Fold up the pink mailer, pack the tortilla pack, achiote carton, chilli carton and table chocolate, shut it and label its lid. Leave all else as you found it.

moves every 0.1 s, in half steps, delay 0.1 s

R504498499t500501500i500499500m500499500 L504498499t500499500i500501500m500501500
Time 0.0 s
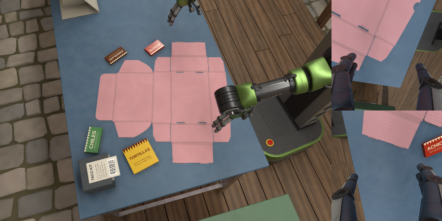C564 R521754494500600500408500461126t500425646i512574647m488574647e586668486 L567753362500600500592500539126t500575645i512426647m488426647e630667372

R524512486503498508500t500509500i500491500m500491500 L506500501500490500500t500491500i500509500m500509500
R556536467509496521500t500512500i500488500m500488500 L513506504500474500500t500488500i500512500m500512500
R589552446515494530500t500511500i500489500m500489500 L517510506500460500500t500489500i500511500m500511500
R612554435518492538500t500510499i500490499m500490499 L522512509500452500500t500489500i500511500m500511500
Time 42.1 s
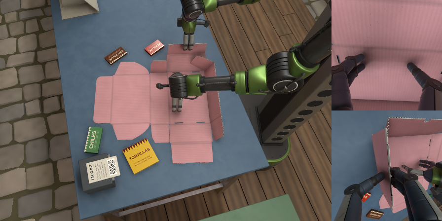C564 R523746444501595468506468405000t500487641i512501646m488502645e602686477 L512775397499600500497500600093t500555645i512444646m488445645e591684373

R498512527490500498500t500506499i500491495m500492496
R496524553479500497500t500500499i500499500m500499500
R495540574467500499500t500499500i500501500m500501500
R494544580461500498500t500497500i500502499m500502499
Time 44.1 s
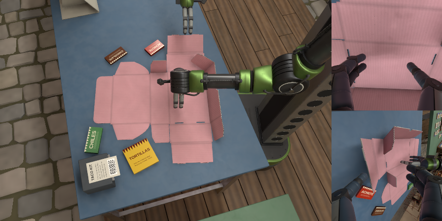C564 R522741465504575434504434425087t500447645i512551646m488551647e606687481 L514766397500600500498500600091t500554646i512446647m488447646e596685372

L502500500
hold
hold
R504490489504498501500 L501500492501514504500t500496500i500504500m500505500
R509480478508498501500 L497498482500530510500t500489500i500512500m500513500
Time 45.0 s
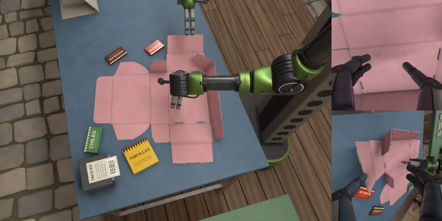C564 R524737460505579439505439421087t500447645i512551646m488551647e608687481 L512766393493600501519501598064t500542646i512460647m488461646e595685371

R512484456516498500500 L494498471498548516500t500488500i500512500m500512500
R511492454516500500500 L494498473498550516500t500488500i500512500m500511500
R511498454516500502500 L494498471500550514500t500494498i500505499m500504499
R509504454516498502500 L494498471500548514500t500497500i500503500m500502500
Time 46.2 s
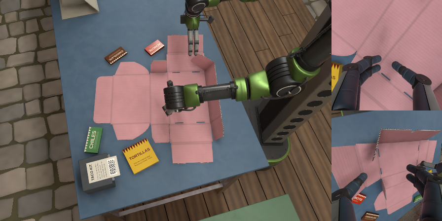C564 R527742440505592462507462408087t500447645i512551646m488551647e605686477 L508766380473595514583516554026t500522645i512479646m488479646e591684368

R503534465514498502500 L494498471498548514500
R503536467514498502500 L494498471498550514500
R503536467512500502500 L494498471498550514500
R503536469512500502500 L494498471498548514500
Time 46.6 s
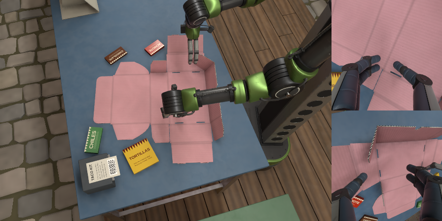C564 R527747434504595470508470405087t500447645i512551646m488551647e602686475 L507766375470593522593523530028t500523645i512478646m488478646e589683367

R503536469512500502500 L494498471498548514500
R503536469514500502500 L494498471500548516500
R501536469514502502500 L494498471500548516500
R501536469514502502500 L494498471498548516500
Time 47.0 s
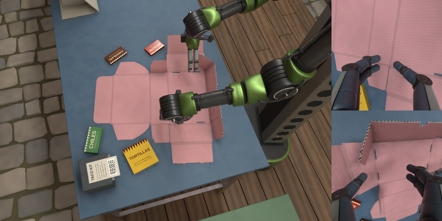C564 R527753429503597477508477403087t500447645i512551646m488551647e598685471 L506765370469590530595531505028t500523645i512478646m488478646e587683366

R501536469514500502500 L494496471498548514500
R503536469514500502500 L494496471498548514500
R503536469514500502500 L492498471498548514500
R505534469514502502500 L492498471498548516500
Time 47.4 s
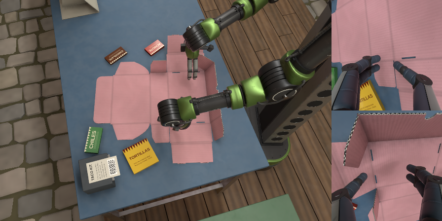C564 R527760425502599485507485401087t500447645i512551646m488551647e594684466 L504765365470588538590539480028t500523645i512478646m488478646e585682364

R503532467514502502500 L494498471498548516500
R505530467514502502500 L494498473498548516500
R505526469517502504500 L492496471498548516500
R506526471517502504500 L492496471498548514500
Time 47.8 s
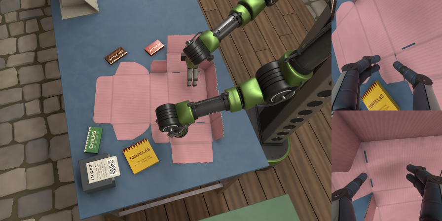C564 R527765419501600494507494400087t500447645i512551646m488551647e589681459 L503765361474585545577547457028t500523645i512478646m488478646e583681363

R505536479 L492498471498548514500
R502550490 L492498473498548514500
R502548498 L492496471498548516500
R502536502 L492496473498548516500
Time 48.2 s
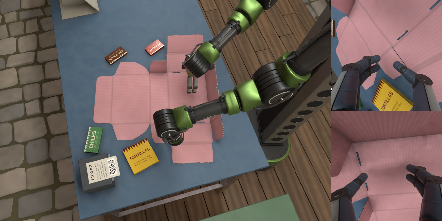C564 R528772416500600500506500400087t500447645i512551646m488551647e584678453 L501765356480584551559552438028t500523645i512478646m488478646e580680361

R502524502 L494498473498550516500
R504518501 L492496473498548516500
R502518502 L492496473498548516500
R502520502 L492498473498548516500
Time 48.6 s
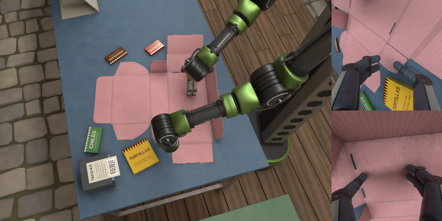C564 R528775416500600499506500400086t500447645i512550646m488550646e583677451 L500765352487582556536556425028t500523645i512478646m488478646e578678358

R503520504 L492498471498548514500
Ri500502501m500502501 L490500471498546514500
L491500479498534510500
Ri500503501m500503501
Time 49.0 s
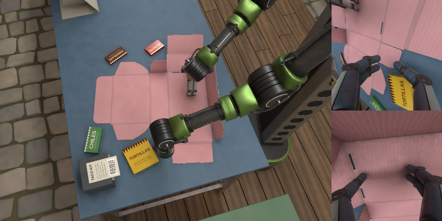C564 R528775416500600499506499400086t500446645i512550646m488550646e582676451 L499764347495582557510558419028t500523645i512478646m488478646e575677356

Rt500502501
Ri500504501m500504501
hold
Rt500502501i500504501
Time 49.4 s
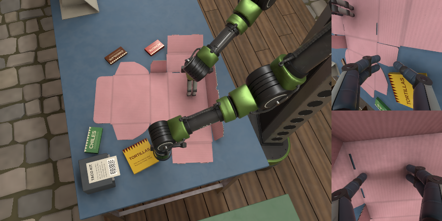C564 R528775416500600499506499400086t500447645i512550647m488550647e582677451 L499764346497582557505557418028t500523645i512478646m488478646e575677356

Rm500504501
Ri500505501
Rm500505501 L496498503
Rt500502501
hold
Ri500505500m500505500
hold
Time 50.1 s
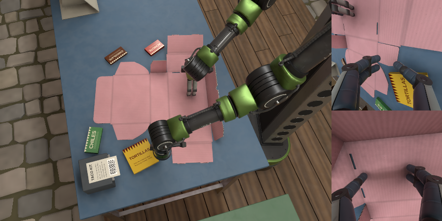C564 R528775416500600499506499400086t500448646i512551647m488551647e582677451 L498764347497582557505557418028t500523645i512478646m488478646e574676356

Ri500506500m500505500
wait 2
Rm500506500 L498526502500490500500
L497548507500482500500
Ri500506500 L497554509500482500500
Rt500501500 L498542512
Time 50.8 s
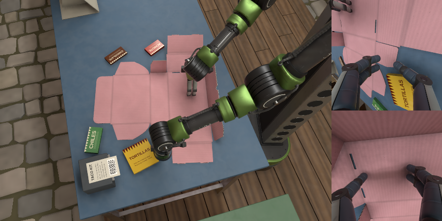C564 R528775416500600499506499400086t500448646i512551647m488551647e582677451 L498770347493582557510557419028t500523645i512478646m488478646e572675356

L498524514
L499510518
Ri500507500 L499504520500500500500
L499502520
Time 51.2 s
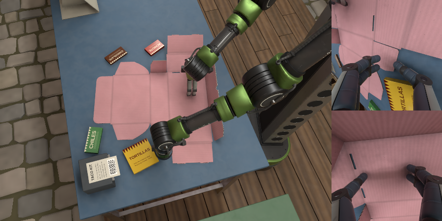C564 R528775416500600499506499400086t500448645i512551647m488551647e582677451 L498772350492582557512557419029t500524646i512478646m488478646e572675356

hold
hold
Rm500506500 L500504510t500497499
hold
